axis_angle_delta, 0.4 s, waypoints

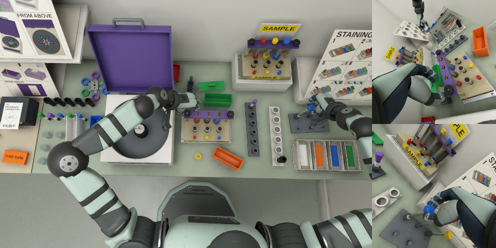R 538 -393 150, 0 1 -100, 100 2 0, 17, tips 14 22 104, 21 52 106, 6 52 105, -8 36 48. L 498 85 187, -1 0 -100, -36 93 0, 36, tips 12 -15 104, 20 -63 106, 5 -64 106, -8 -34 55. Base. Camera 228 81 1036, 25 1 -97, 4 -100 0

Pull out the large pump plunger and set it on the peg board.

right position: -0.3 -0.1 -1.9; rotation: 0.08 -1.00 0.00 1.3; gripper: 0.3; thumb: 0.0 0.8 -0.2; index: -0.1 -0.5 -0.2; middle: 0.0 -0.2 -0.1; ring: 0.0 0.0 0.0
left position: 0.0 0.0 0.0; rotation: 0.10 -0.10 0.99 0.3; gripper: 3.6; thumb: 0.0 0.0 0.0; index: 0.0 0.0 0.0; middle: 0.0 0.0 0.0; ring: 0.0 0.0 0.0
base: 0.0 0.0 0.0
